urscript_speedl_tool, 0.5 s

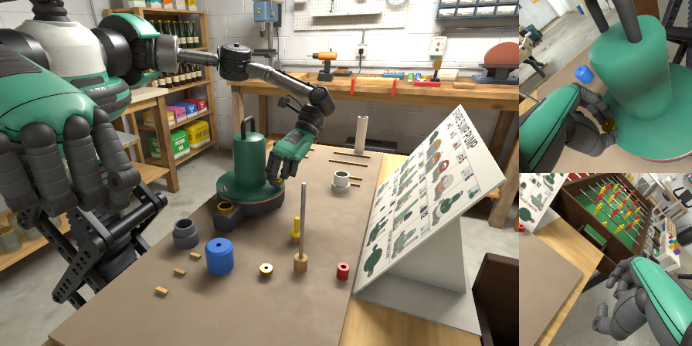R -147 130 203, 0 100 1, 94 0 -35, 14, tips 18 26 107, 17 68 108, 7 43 74, -10 41 66, -22 39 60. L 39 342 666, -16 99 4, 65 8 76, 15, tips 17 -30 124, 24 -60 125, 5 -59 124, -10 -40 62, -21 -39 56. Base. Camera 1254, -1 43 90, 100 3 0

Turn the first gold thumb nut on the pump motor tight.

speedl(in_tool([0.000, 0.000, 0.000, 0.00, 0.00, 0.00]), a=5) # right
rq_move(217) # right
set_thumb([0.000, 0.000, 0.000]) # right
set_index([0.000, 0.000, 0.000]) # right
set_middle([0.000, 0.000, 0.000]) # right
set_ring([0.000, 0.000, 0.000]) # right
set_little([0.000, 0.000, 0.000]) # right
speedl(in_tool([0.000, 0.000, 0.000, -0.12, 0.07, 0.78]), a=5) # left
rq_move(254) # left
set_thumb([-0.003, -0.001, 0.000]) # left
set_index([0.000, 0.000, 0.000]) # left
set_middle([0.000, 0.000, 0.000]) # left
set_ring([0.000, -0.001, -0.006]) # left
set_little([-0.001, -0.002, -0.007]) # left
set_base([0.000, 0.000, 0.000])
